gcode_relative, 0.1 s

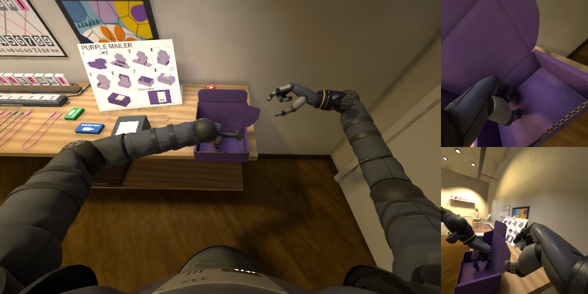R 600 -192 990, -9 81 -58, 56 53 64, 29, tips 15 17 124, 15 77 125, 7 44 75, -10 40 66, -22 39 60. L 569 13 818, 5 -1 -100, -98 17 -5, 10, tips 15 -29 124, 15 -64 125, 6 -44 74, -10 -40 66, -21 -39 60. Base. Head 0 52. Camera 120 0 1362, 62 0 -79, 0 -100 0

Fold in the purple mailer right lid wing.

T1 G91 G1 X6.0 Y15.8 Z2.1 A0.3 B0.0 C-0.3 S28.6
T2 G91 G1 X0.0 Y0.0 Z0.0 A0.0 B0.0 C0.0 S11.3
